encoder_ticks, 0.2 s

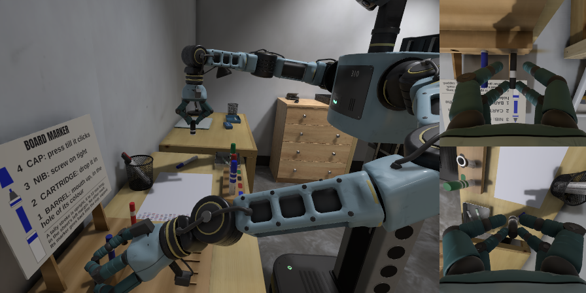R joints 97 7 -94 47 -83 92 -157, 599 -64 216, 1 0 -100, 96 28 1, 16, tips 19 -16 109, 19 16 109, -19 15 130, -19 -14 129. L joints 58 61 -80 71 36 -12 -40, 682 437 84, 87 -1 -50, 1 100 0, 30, tips 19 23 131, 19 -23 131, -19 -11 129, -19 11 129. Torso joints 641. Base. Camera 490 722 415, 1 -94 -34, -100 -3 4
3152,2122,980,2577,1103,3095,267,16,19,-16,109,19,16,109,-19,15,130,-19,-14,129,2714,2741,1137,2857,2452,1913,1595,30,19,23,131,19,-23,131,-19,-11,129,-19,11,129,641,0,0,2048

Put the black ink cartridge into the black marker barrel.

3152,2122,980,2578,1103,3095,267,16,19,-16,109,19,16,109,-19,0,123,-19,0,123,2724,2750,1130,2868,2462,1908,1590,30,19,24,131,19,-23,131,-19,3,122,-19,-3,122,641,0,0,2048
